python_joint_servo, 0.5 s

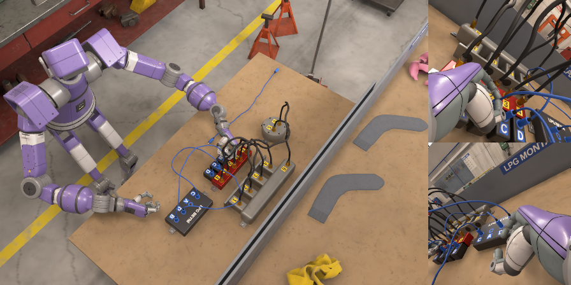R joints 50 39 -34 92 78 -27 40, 586 -94 77, 13 91 -40, 99 -14 0, 13, tips 17 27 107, 17 67 108, 6 43 74, -10 40 66. L joints 68 41 -42 58 113 -33 19, 680 236 65, 24 -90 -36, -93 -32 17, 0, tips 17 -39 104, 19 -53 108, 6 -45 62, -10 -43 56. Torso joints 444. Base. Camera 1276 -486 1639, -36 41 -84, 77 64 -3
right.servo_j([0.871, 0.676, -0.586, 1.613, 1.362, -0.479, 0.704])
right.gripper.move(0.013)
right.move_thumb(0.017, 0.027, 0.107)
right.move_index(0.017, 0.067, 0.108)
right.move_middle(0.006, 0.043, 0.074)
right.move_ring(-0.010, 0.040, 0.066)
left.servo_j([1.188, 0.712, -0.735, 1.005, 1.980, -0.579, 0.324])
left.gripper.move(0.000)
left.move_thumb(0.017, -0.039, 0.104)
left.move_index(0.019, -0.053, 0.108)
left.move_middle(0.006, -0.045, 0.062)
left.move_ring(-0.010, -0.043, 0.056)
torso.move(0.444)
base.move(0.000, 0.000, 0.000)

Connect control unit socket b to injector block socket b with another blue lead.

right.servo_j([0.878, 0.672, -0.588, 1.609, 1.357, -0.482, 0.709])
right.gripper.move(0.014)
right.move_thumb(0.017, 0.026, 0.106)
right.move_middle(0.006, 0.044, 0.074)
right.move_ring(-0.010, 0.040, 0.065)
left.servo_j([1.179, 0.695, -0.723, 0.968, 1.983, -0.594, 0.291])
left.gripper.move(0.001)
left.move_thumb(0.021, -0.060, 0.091)
left.move_index(0.024, -0.034, 0.093)
left.move_middle(0.006, -0.046, 0.062)
torso.move(0.443)
